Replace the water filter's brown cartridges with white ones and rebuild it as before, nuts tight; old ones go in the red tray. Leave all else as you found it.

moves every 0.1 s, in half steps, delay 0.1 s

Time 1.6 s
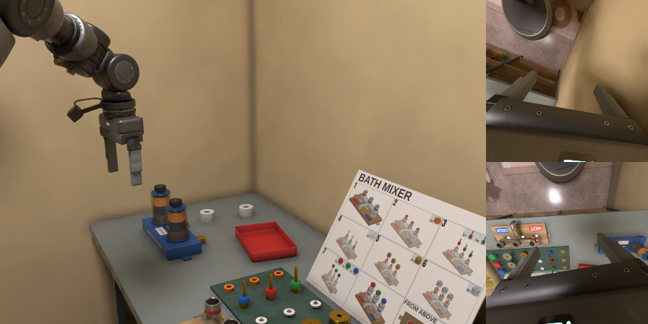C516 R439582499500600500441500581110e420493435 L294563566500600500441500581110e347489528

hold
R500496500 L500496500
R500484500e500484500 L500484500e500484500
R500468500e500466500 L500466500e500466500
R500452498e500452500 L498452500e500452500
R498444498e497450497 L498444498e497450495
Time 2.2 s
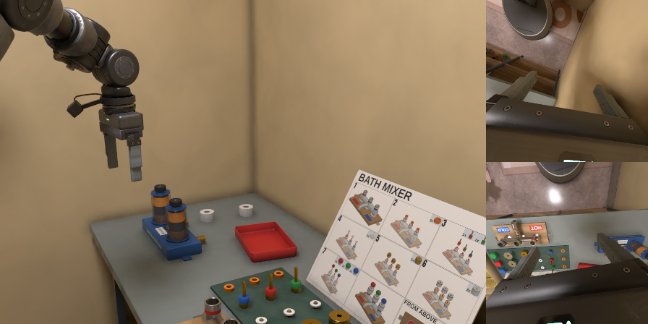C516 R439578499500600500441500581110e419489435 L294559567500600500441500581110e347486528

R500442498e497452497 L500444498e497450495
R500452500e498456500 L500452498e498454498
R500456500e500456500 L500456500e500456500
R500460500e502458500 L500460500e502458502
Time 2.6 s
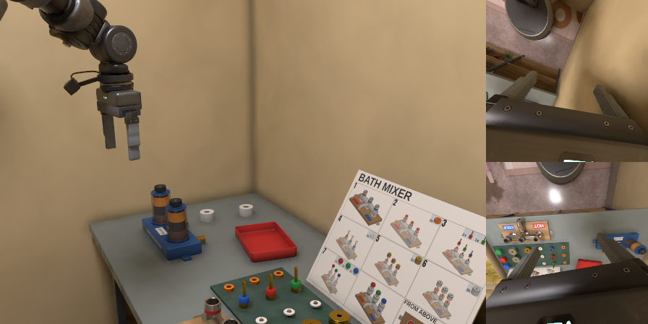C516 R439567499500600500441500581110e419480434 L294548566500600500441500581110e347476527

R500458500e502458500 L500458500e500458502
R500458500e500458500 L500458500e500458500
R500462500e502458502 L500462500e502458502
R500474500e505464503 L500474500e505466507
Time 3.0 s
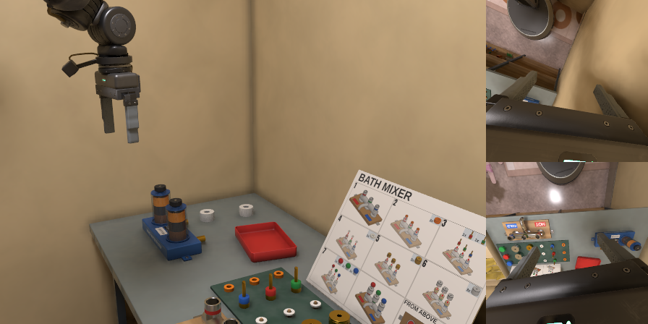C516 R439559499500600500441500581110e419471434 L294540566500600500441500581110e347468527

L500488500
R500498500
hold
hold
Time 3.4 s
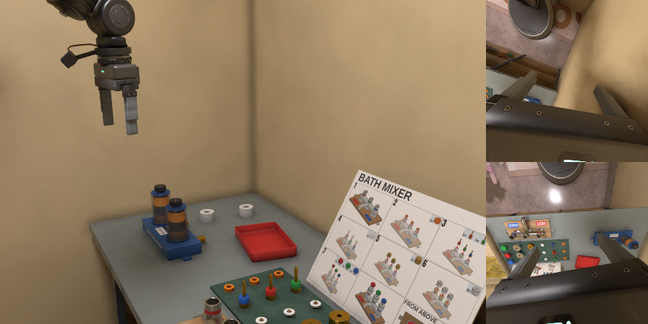C516 R439556499500600500441500581110e420467435 L294537566500600500441500581110e347463528

L498498498
hold
B501500496
B503500485
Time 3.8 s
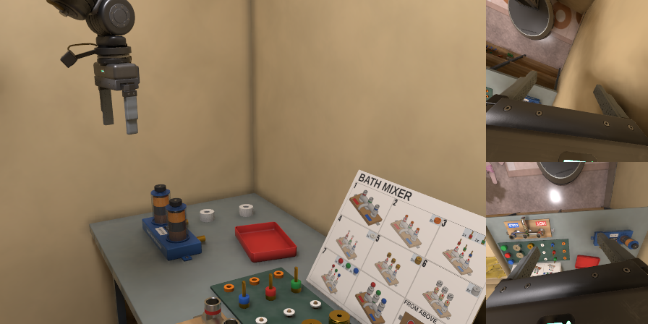C516 R439556499500600500441500581110e420467435 L294536566500600500441500581110e347463528

B505500470
R505502497 L506498499 B507500457
R507502495 L509498498 B509500446
B511499437
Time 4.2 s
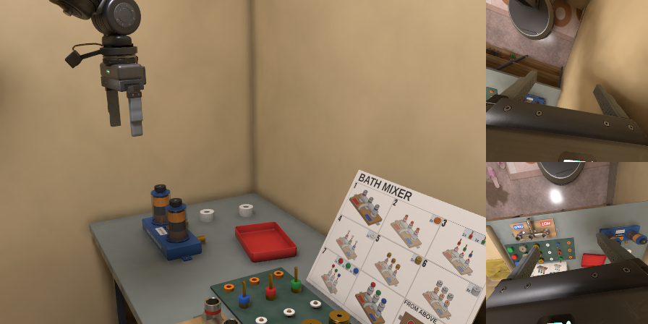C516 R445555491500600500447501585110e421467428 L306537570500600500447500585110e356463527

R503500497 B512499429
L502500498 B513499425
B513499424
R498498498 B513499425
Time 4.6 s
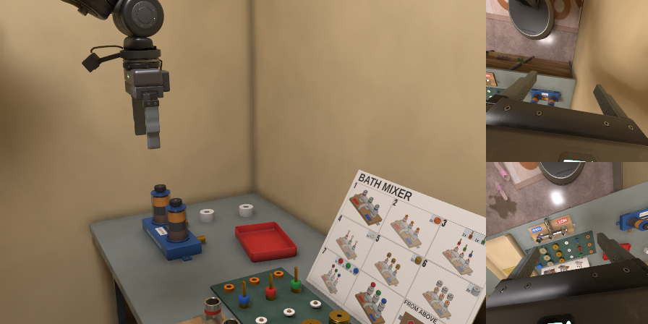C516 R459556468500600500465500594110e423467412 L339537573500600500465500594110e379463521

B512499429
B512499434
B510499443
B508499454
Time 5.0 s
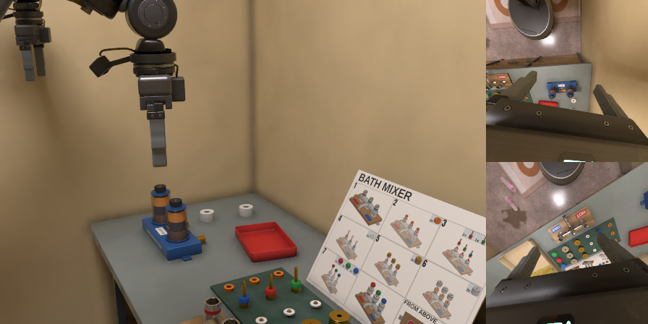C516 R469556441500600500486500599110e421466394 L374537569500600500486500599110e402463510

R497498503 L495500503 B506500466
R497498505 B504500479
hold
L495500503
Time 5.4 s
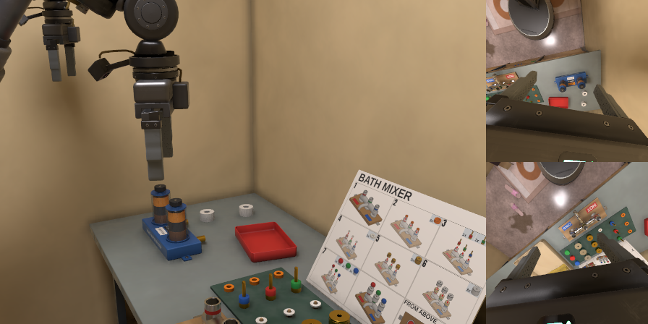C516 R471556427500600500497500600110e419466385 L391536565500600500497500600110e412463503

R497498503
hold
hold
hold
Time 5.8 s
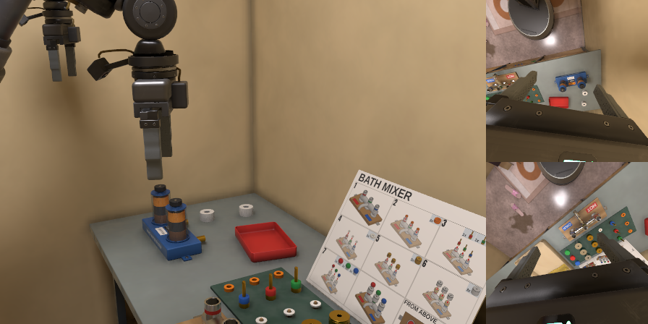C516 R471555428500600500497500600110e419467386 L390537565500600500497500600110e412463503

L510512500500506500460
L522526503500512500500
L540550507500520500500
L558568508500530500500
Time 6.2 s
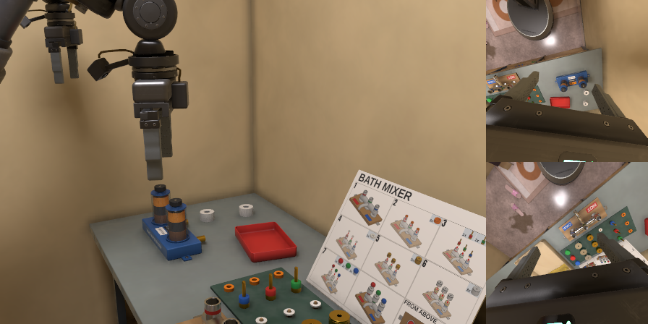C516 R471555428500600500497500600110e419467386 L392539565500600500501500600096e414465504

L570580509500536500500
L574586510500538500500e544544514
L574588510500540500500e534538513
L572588509500540498500e538544514
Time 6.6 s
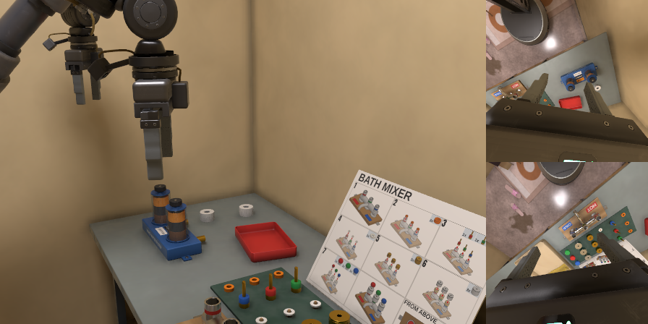C516 R471556428500600500497500600110e419467386 L405554567499600500523500597070e424474507

L574588510500540498500e546556516
L576588510500540498500
L578588511500540500500
L576590510502540498500
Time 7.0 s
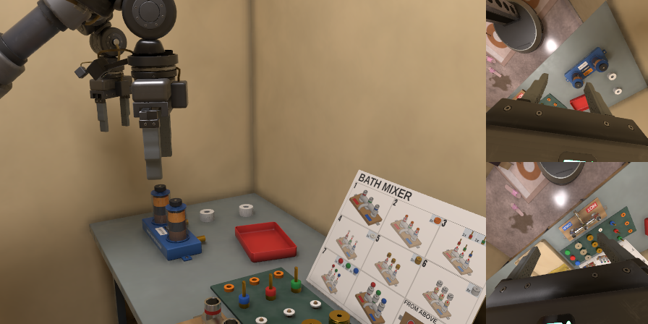C516 R471555428500600500497500600110e419467386 L420572569500600499549501587070e432484511

L576590508502540498500
L576588508500540498500
L576588510500540498500
L574588510500538498500
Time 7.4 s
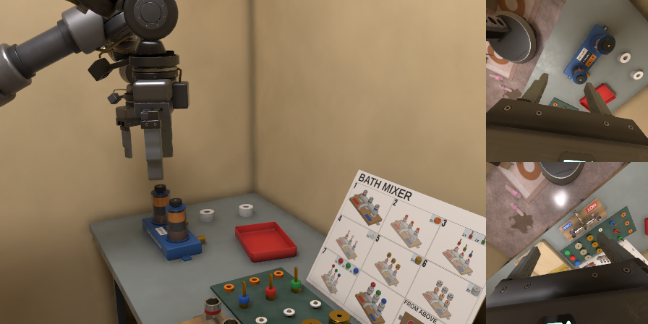C516 R471556428500600500497500600110e419467386 L435590571499600500571501570070e441499514

L572584509500536498500
L566576508500534498500
L552556507502528498500
L534536505502518498500
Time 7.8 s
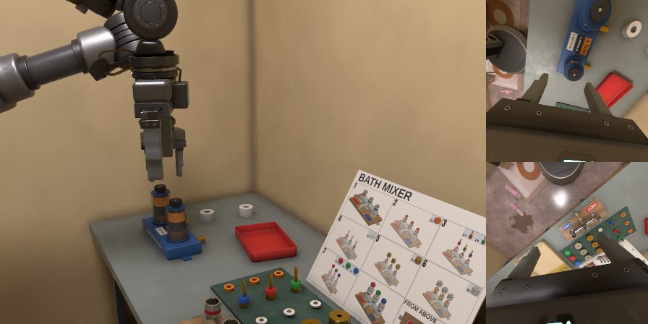C516 R471556428500600500497500600110e419467386 L449608573500600499587501550070e445514517

L518516504
L504506501500504500500
hold
L500500500500500500500
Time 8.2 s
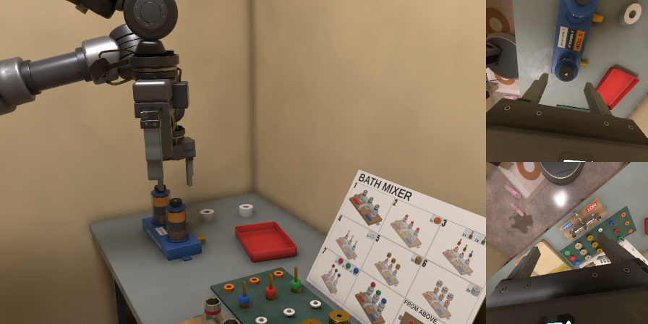C516 R471556428500600500497500600110e419467386 L454613574500600500591500542070e446518518

hold
hold
L498500500500506500484
L498502500500512500500
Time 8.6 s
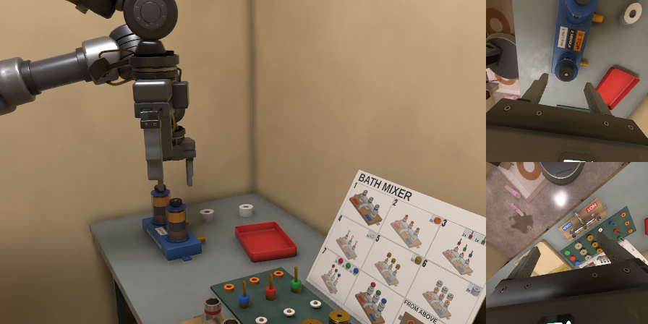C516 R471556428500600500497500600110e419467386 L454613574500600500591500542070e446518518

L498506500500520500500
L500510500500526500500
L500514500500534500500
L500514500500538500500
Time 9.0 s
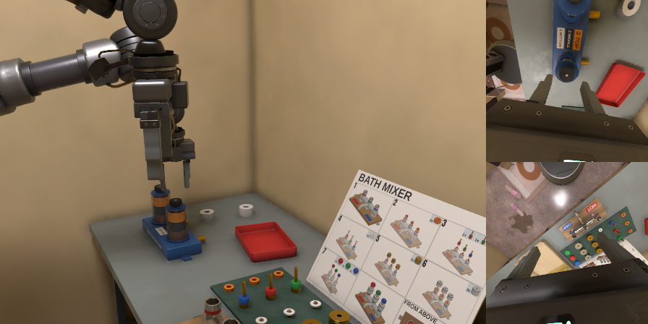C516 R471556428500600500497500600110e419467386 L454614574500600500595500530054e447520518

L500514498500538500500
L500514498500538500500
L498514500500536500500
L498514502500534500500
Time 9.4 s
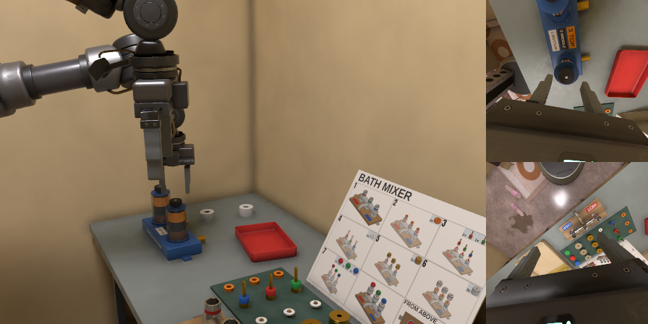C516 R471556428500600500497500600110e419467386 L454617574500600500600500504054e447524518

L500518500500526498500
L500524500500518500500
L500532498500510500500
L500532500
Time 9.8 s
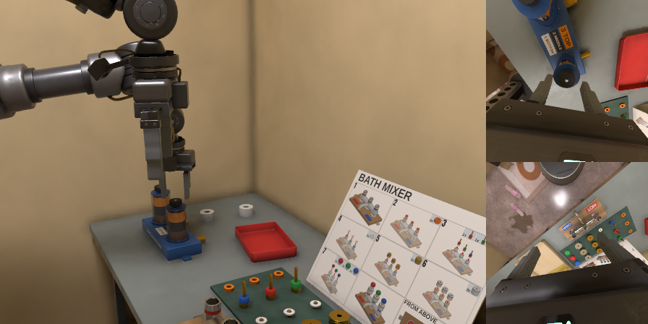C516 R471556428500600500497500600110e419467386 L454621574500600500599500485054e448528518

L498522500
hold
L500500500
hold
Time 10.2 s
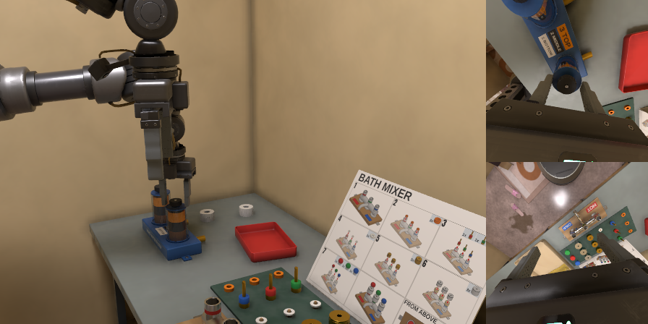C516 R471556428500600500497500600110e419467386 L453625574500600500599500483054e448531518

hold
L500500500500546500500e500502500
L500500500500592500500e500498500
L500500500500618500500
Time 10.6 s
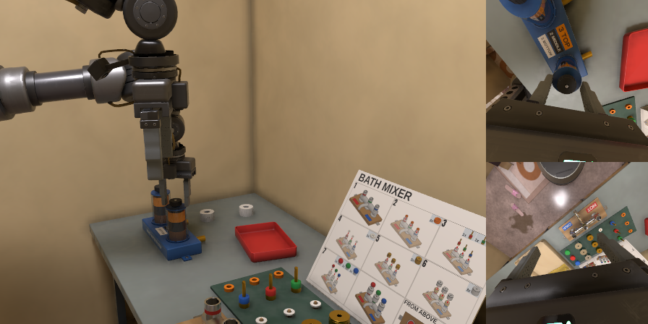C516 R471556428500600500497500600110e419467386 L454625574500600500596500473054e448531518

L498498498500620500500e500498498
L498500498500620500500e500500498
L500498500500620500500e500492502
L500500502500620500500e500500502
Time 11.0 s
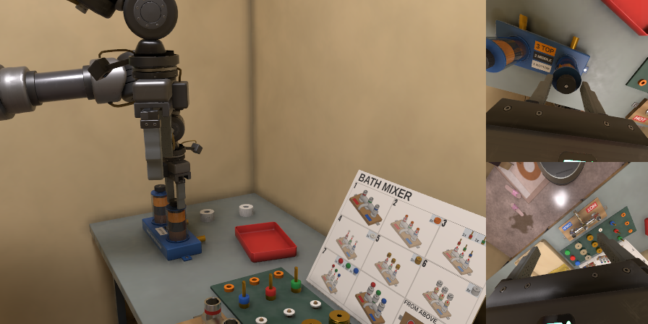C516 R471556428500600500497500600110e419466386 L454625573500600500546500411054e448531518

L500500500500610500500e500492502
L498502500500572500500
L500498500500530500500
hold
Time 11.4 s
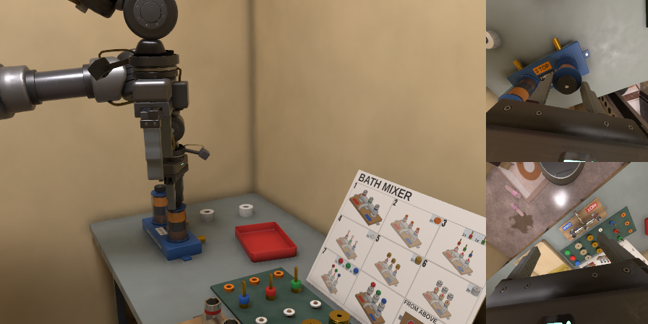C516 R471555428500600500497500600110e419466386 L454625574500600500476500403054e448531518

hold
hold
L500500498500500500460
L500500498500500500460
L500500500500500500460
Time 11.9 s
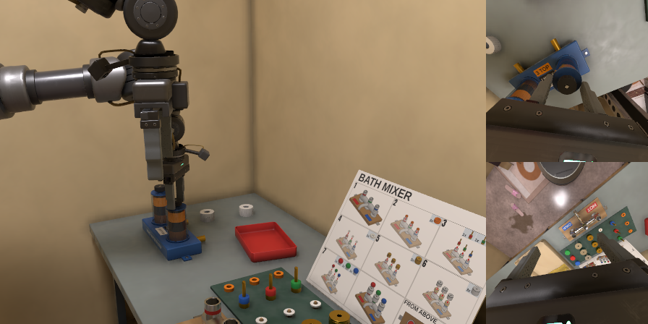C516 R471556428500600500497500600110e419466386 L454625574500600500473500404051e448531518

L500498500500500500460e497490503
L498498500500500500467e497490505
Le500498500
L498498500500476500500
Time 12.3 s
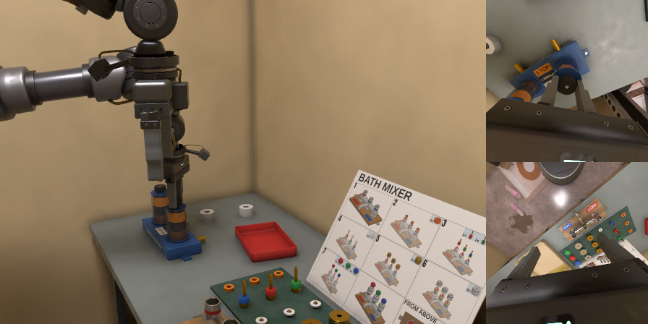C516 R471556428500600500497500600110e419467386 L454625574500600500473500404032e448530519

L498498500500434500500
L498498500500400500500
L498498500500386500500
L498498500500384500500e493468515
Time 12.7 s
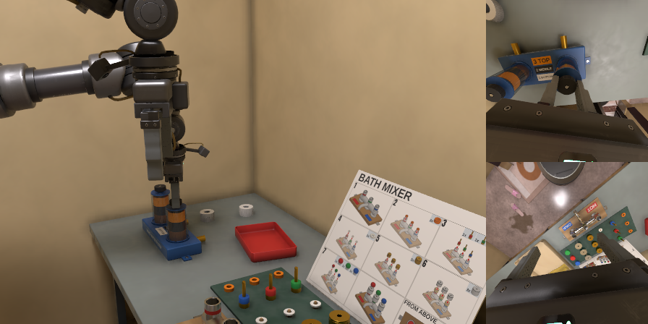C516 R471556428500600500497500600110e419466386 L454625574500600500521500402032e448528519

L498498498500386500500
L498498498500386500500
L498498498500384500500
L500498498500386500500
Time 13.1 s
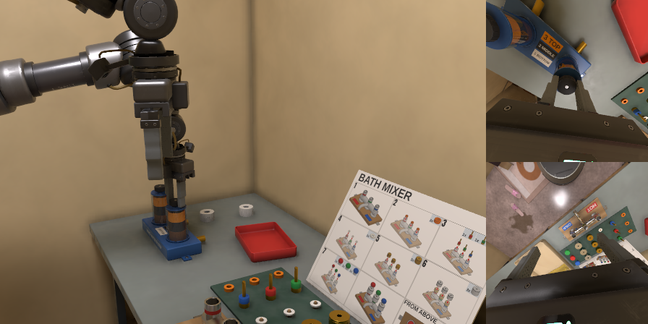C516 R471556428500600500497500600110e419466386 L453625574500600500585500447032e446522522

L500498498500386500500e488468520
L500498498500386498500
L500498498500386498500
L500498498500386500500e495488505
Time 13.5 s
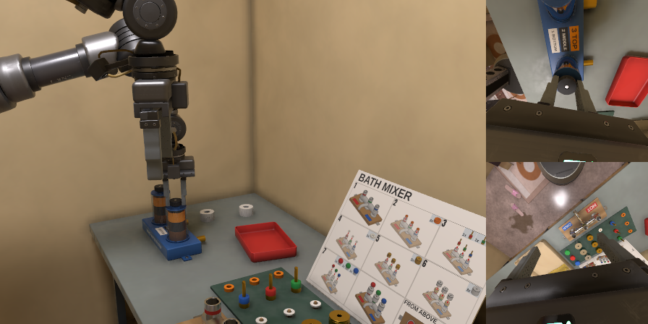C516 R471555428500600500497500600110e419466386 L453625574500600500597500524032e444516526

L500498498500386498500e498496502
L500498498500386498500e500500498
L502498498500384500500
L502498498500410500500
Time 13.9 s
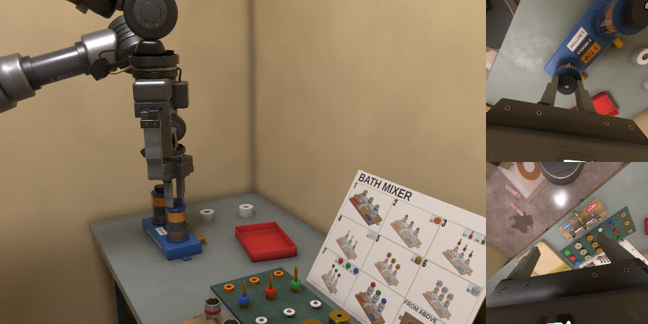C516 R471555428500600500497500600110e419467386 L453625574500600500551500586032e443515527

L502498498500450498500
hold
hold
hold
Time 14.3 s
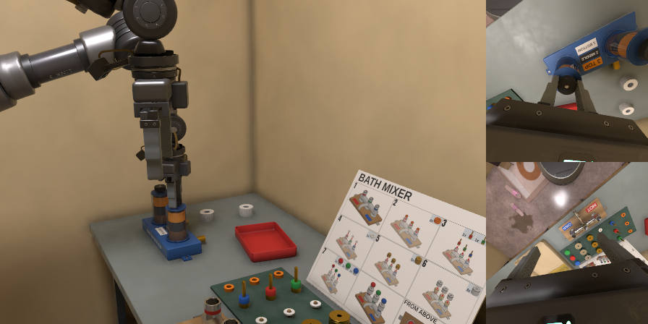C516 R471555428500600500497500600110e419467386 L453625574500600500521500598032e442513529

L502498498500548500510
L502498498500594500500
L502498498500618498500
L500500500500620498500
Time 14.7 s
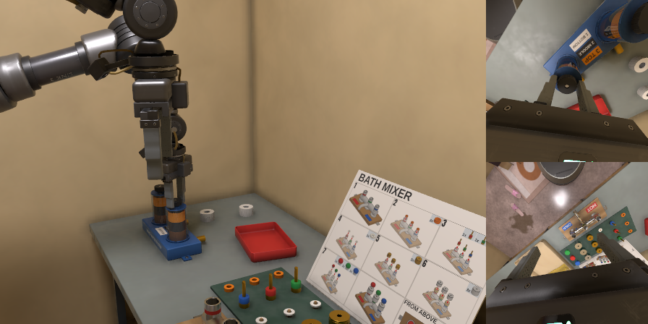C516 R471555428500600500497500600110e419467386 L454625574500600500558500581042e443515527

L498500500500620500500
L498500502502620500500
L500500502500620500500
L500500500500620500500
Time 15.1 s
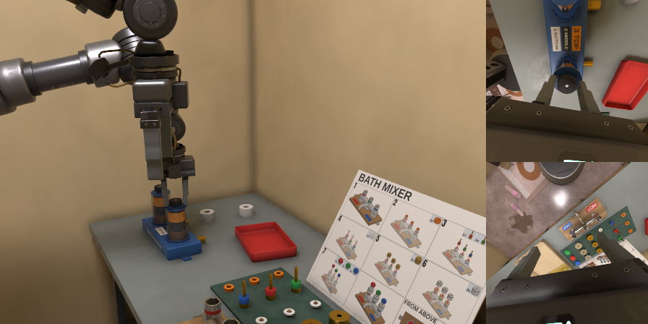C516 R471556428500600500497500600110e419467386 L453625574500600500599500511042e446521523

L500500500500620500500
L500500498500618500500
L500500500500618500500e504522493
L498500500500620500500
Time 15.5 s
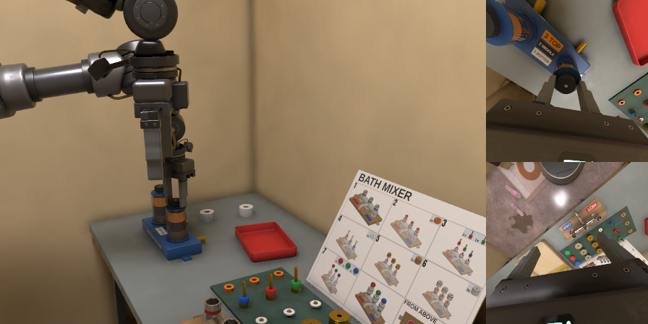C516 R471556428500600500497500600110e419467386 L454625574500600500575500434042e448527520

L500500500500620500500
L500500500500620500500e503512495
L500500500500620500500e500502500
L500498500500618500500e500494502
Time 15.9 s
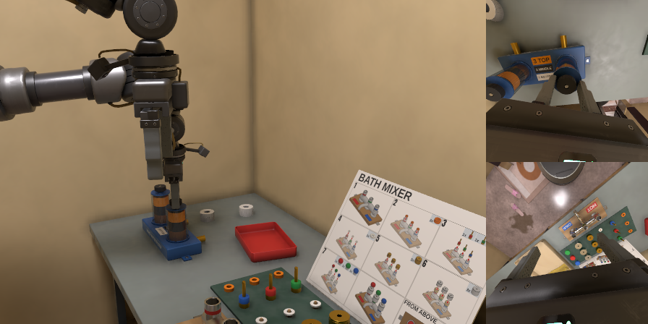C516 R471555428500600500497500600110e419467386 L454625574500600500501500400042e448531518

L498500500500620500500e500502500
L500498500500622500500e500496500
L498502500500620500500e500504500
L500498500500618500500e500498500
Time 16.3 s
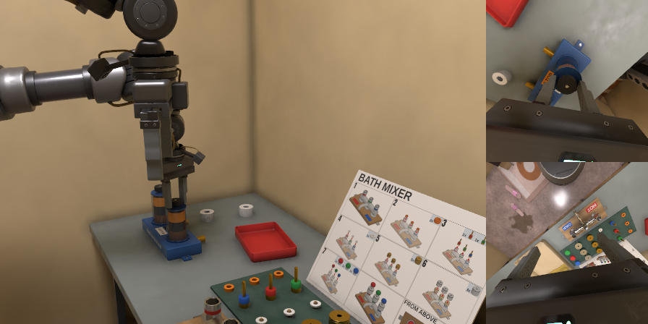C516 R471556428500600500497500600110e419467386 L453625574500600500426500432042e448531518

L500500498500620500500e500502500
L500500500500620500500e500500502
L500500500500620500500e500500502
L500500500500606500484e500498502
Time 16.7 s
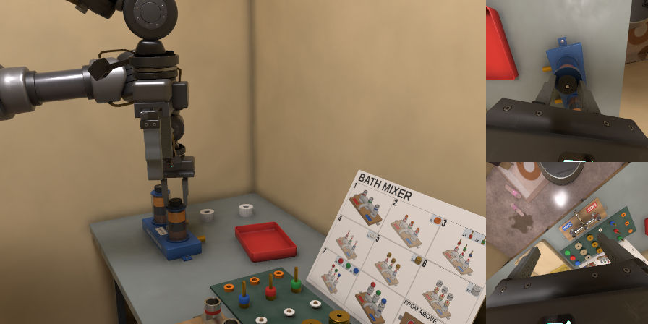C516 R471556428500600500497500600110e419467386 L454625574500600500400500509042e448531518

L500498500500528500500
L498500500500442500500e496478507
L500498498500390500500
L500498498500380500500
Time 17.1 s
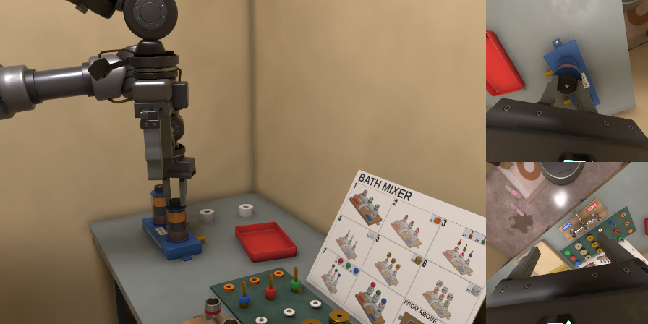C516 R471556428500600500497500600110e419467386 L453625574500600500401500513032e448529519

L500498498500378500500e493468515
L500498498500378500493
L500498498500378500504
L500498498498380498500
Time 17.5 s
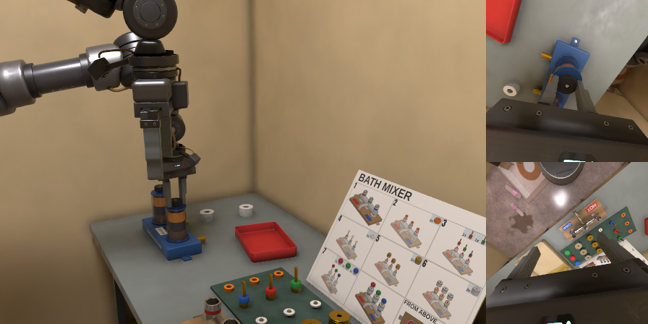C516 R471555428500600500497500600110e419466386 L453625574500600501425500434032e447523521

L500498498500380498500e488466520
L502498498500380500500
L502498498500380500500
L502498498500380498500e493484513
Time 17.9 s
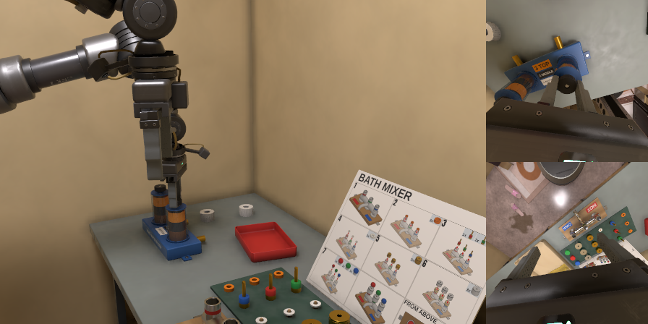C516 R471555428500600500497500600110e419467386 L453625574500600500498500400032e444517525

L502498498500380498500
L502498500500380498500e500498502
L502498500500380500500e500500500
L502498500500380500500e500502498
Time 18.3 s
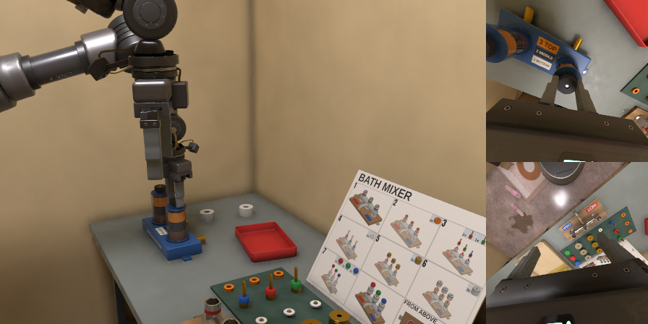C516 R471555428500600500497500600110e419466386 L453625574500600500573500431032e443514527

L502498500500378500500e500500498
L502498500500380500500e500500500
L502498500500380500500e500498502
L500498500500380500500e497494503
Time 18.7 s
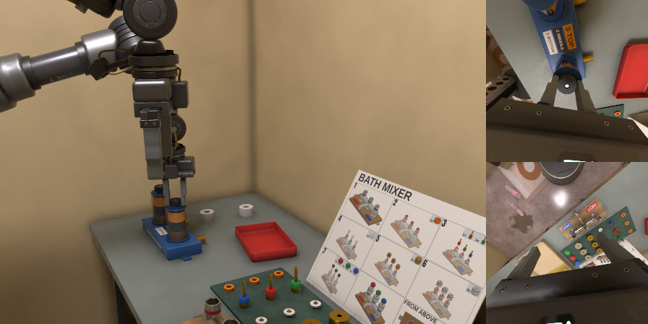C516 R471555428500600500497500600110e419466386 L453625574500600500600500509032e444515527

L500498500500382500500e500500500
L500498500500380500500e500500498
L500498500500380500500e500500500
L500498500500388500500
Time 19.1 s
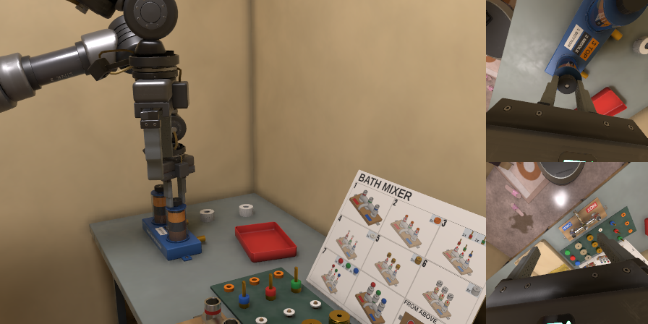C516 R471556428500600500497500600110e419466386 L453625574500600500561500579032e443515527

L500498500500426500500
hold
L500498500500494500500
hold
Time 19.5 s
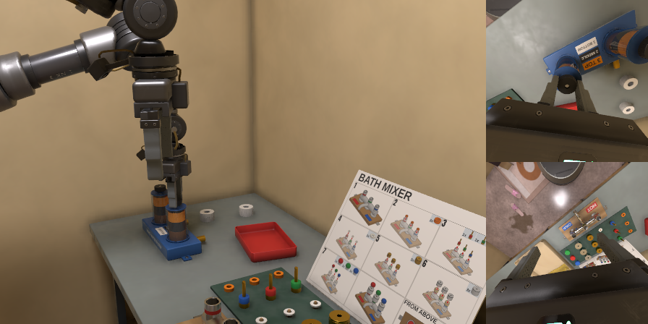C516 R471556428500600500497500600110e419467386 L453625574500600500522500598032e443513528

hold
L500498500500546500510
L500498500500594500500
L500498500500620500500
L498500498500620500500
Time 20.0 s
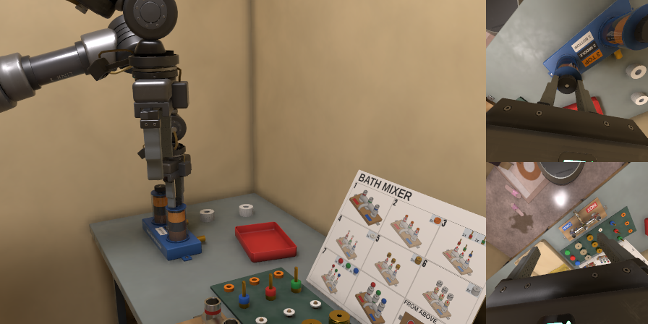C516 R471556428500600500497500600110e419467386 L454625574500600500550500587039e444515526

L498500498500620500500
L498500500500620500500
L500500500500620500500
L500500500500618500500
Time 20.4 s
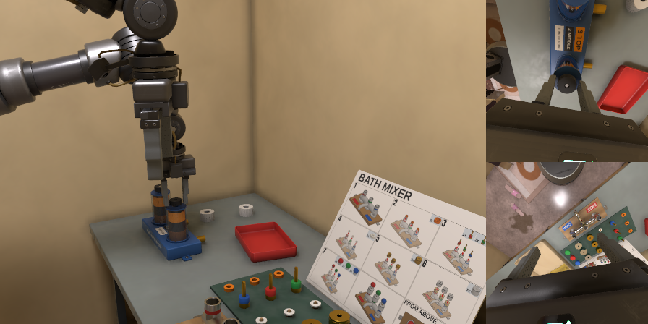C516 R471556428500600500497500600110e419467386 L453625574500600500598500521042e446521522

L500500500500620500500
L500500498500620500500
L500500498500618500500
L498500500500620500500e504524493
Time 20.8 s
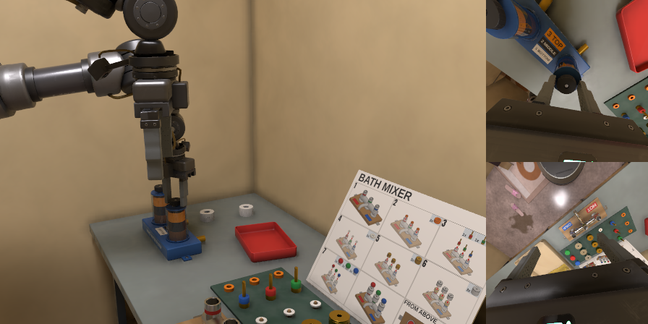C516 R471556428500600500497500600110e419467386 L454625574500600500581500442042e448527519

L498500500500620500500e500508500
L500500500500620500500e500502500
L500500500500620500500e500504500
L500500500500620500500e500500502
